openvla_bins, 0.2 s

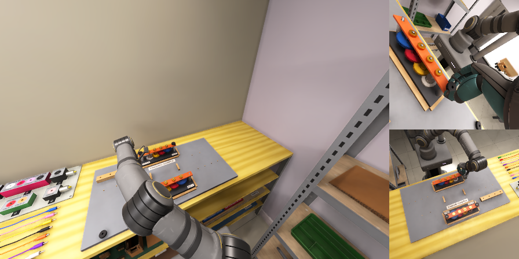R -206 260 569, 0 83 56, 65 42 -63, 17, tips 14 24 104, 20 54 105, 5 54 105. Base. Camera 624, 0 -83 -55

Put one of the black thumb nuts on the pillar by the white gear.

128 128 128 128 128 128 61 127 120 129 129 132 129 127 133 129 128 128 128
